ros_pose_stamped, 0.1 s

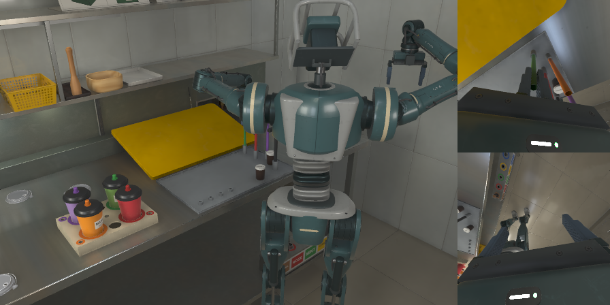R 401 -338 434, 0 0 -100, 0 -100 0, 110. L 526 336 174, 0 -1 -100, 10 -100 1, 11. Base. Camera -1324 20 902, 88 19 -43, 20 -98 -2
right_pose: {position: {x: 0.4010, y: -0.3379, z: 0.4344}, orientation: {x: -1.000, y: 0.000, z: 0.000, w: 0.000}}
right_gripper: {position: 0.1100}
left_pose: {position: {x: 0.5264, y: 0.3358, z: 0.1737}, orientation: {x: 0.999, y: 0.048, z: 0.000, w: 0.006}}
left_gripper: {position: 0.0115}
base: {forward: 0.0000, left: 0.0000, turn_left: 0.000}

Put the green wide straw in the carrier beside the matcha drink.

right_pose: {position: {x: 0.4008, y: -0.3381, z: 0.4342}, orientation: {x: -1.000, y: 0.000, z: 0.000, w: 0.000}}
left_pose: {position: {x: 0.5263, y: 0.3358, z: 0.1744}, orientation: {x: 0.999, y: 0.047, z: 0.000, w: 0.006}}
left_gripper: {position: 0.0097}
base: {forward: -0.0001, left: 0.0001, turn_left: 0.000}
